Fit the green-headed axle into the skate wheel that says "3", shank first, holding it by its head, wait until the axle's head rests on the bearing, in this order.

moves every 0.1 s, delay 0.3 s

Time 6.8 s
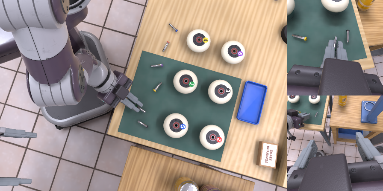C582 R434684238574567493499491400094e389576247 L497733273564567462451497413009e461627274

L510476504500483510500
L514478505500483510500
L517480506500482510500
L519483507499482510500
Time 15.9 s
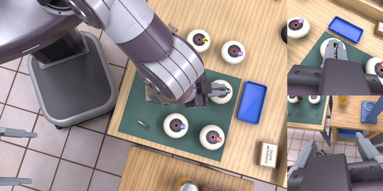C582 R434684238574567493499491400094e390576246 L559723286584554510512501401009e510624280

hold
hold
L499499501
L499500501
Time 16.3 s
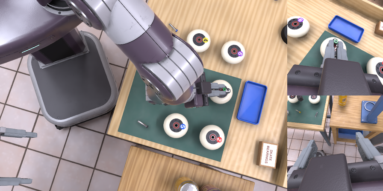C582 R434684238574567493499491400094e390576246 L559724286584554510512501401009e510625280

hold
L499500500
L499501500
L499501501
L499502501
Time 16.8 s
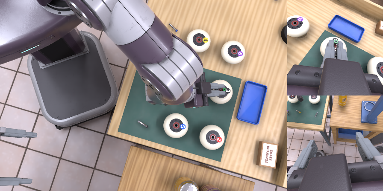C582 R434684238574567493499491400094e390576246 L559725286584554510512501401009e510625280

L499503501
L499502501
hold
hold
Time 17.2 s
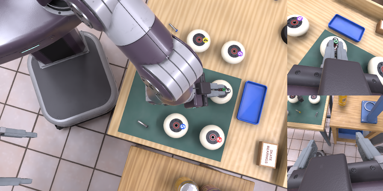C582 R434684238574567493499491400094e390576246 L559726286584554510512501401009e510627280

L499499500500500500513
hold
hold
L499499501
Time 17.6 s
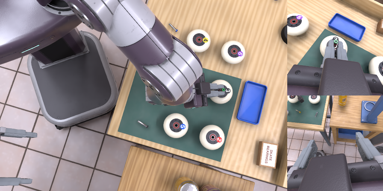C582 R434684238574567493499491400094e390576246 L559726286584554510512501401013e510627280

hold
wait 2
L498490501500500500516
L496479502500500500532
L492469504
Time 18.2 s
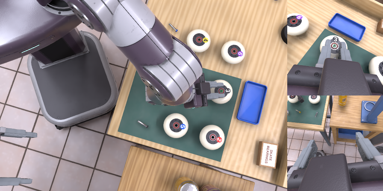C582 R434684238574567493499491400094e390576246 L559727286584554510512501401022e510627280

L487464506500500500516
L483464509
L480467511
L481473510
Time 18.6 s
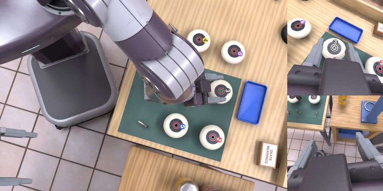C582 R435684238574567493499491400094e390576246 L557717287584554510511501401067e508615280

L483480509
L487487508
L491491505
L495495503
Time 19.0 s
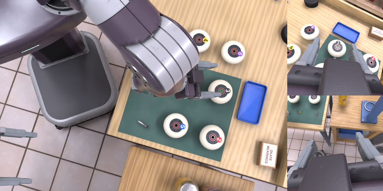C582 R434684238574567493499491400094e390576246 L549704291583554510511501401070e504604281

hold
hold
hold
hold
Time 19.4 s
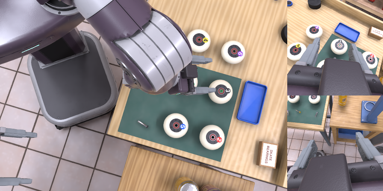C582 R434684238574567493499491400094e390576246 L546701292584554510511501401070e502602280

hold
hold
hold
hold
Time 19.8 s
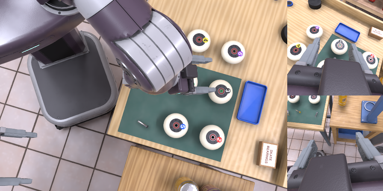C582 R434684238574567493499491400094e390576246 L546701292584554510511501401070e502602280

hold
hold
hold
hold
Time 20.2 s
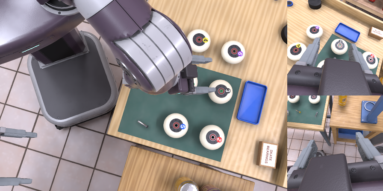C582 R434684238574567493499491400094e390576246 L546701292584554510512501401070e502602280

hold
hold
hold
hold
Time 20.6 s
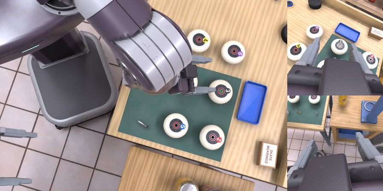C582 R434684238574567493499491400094e390576246 L546701292584554510512501401070e502602280

hold
hold
hold
hold
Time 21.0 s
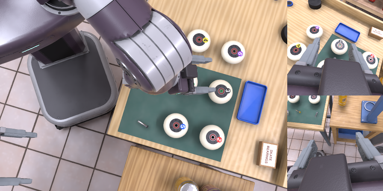C582 R434684238574567493499491400094e390576246 L546701292584554510512501401070e502602280

done
